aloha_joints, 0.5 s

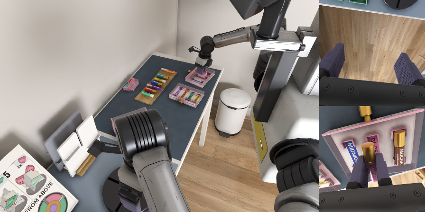R joints 90 108 -110 112 80 -68 -145, 275 -611 57, 7 -4 -100, -48 -87 0, 18. L joints 121 63 -94 119 -66 103 40, 401 299 364, 2 0 -100, -32 -95 0, 94. Torso joints 367. Base. Camera 322 538 834, 13 -72 -68, -99 -16 -1
[2.115, 1.093, -1.634, 2.075, -1.157, 1.802, 0.702, 1.00, 1.573, 1.884, -1.912, 1.947, 1.395, -1.186, -2.536, 0.19, 0.367, 0.000, 0.000, 0.000]

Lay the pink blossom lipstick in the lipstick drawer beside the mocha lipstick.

[2.111, 1.095, -1.637, 2.079, -1.161, 1.798, 0.702, 1.00, 1.605, 1.904, -1.944, 1.941, 1.382, -1.185, -2.594, 0.13, 0.370, 0.000, 0.000, 0.000]
